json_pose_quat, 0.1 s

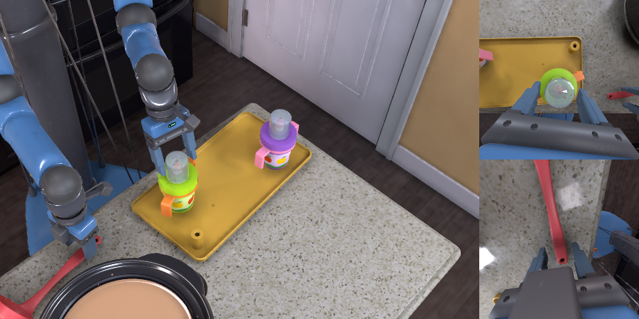R 501 -296 37, 0 0 -100, -99 -15 0, 50. L 548 -47 161, 28 -5 -96, -17 -99 0, 70. Base. Camera 1183 -583 1157, -41 49 -77, 73 68 4
{"right": {"position": [0.501, -0.296, 0.037], "rotation": [0.001, -0.758, 0.653, 0.000], "gripper": 0.050}, "left": {"position": [0.548, -0.047, 0.161], "rotation": [0.012, 0.986, -0.084, 0.145], "gripper": 0.070}, "base": [0.000, 0.000, 0.000]}

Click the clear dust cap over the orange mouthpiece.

{"right": {"position": [0.500, -0.296, 0.037]}, "left": {"position": [0.546, -0.046, 0.174], "rotation": [0.014, 0.985, -0.084, 0.148]}}
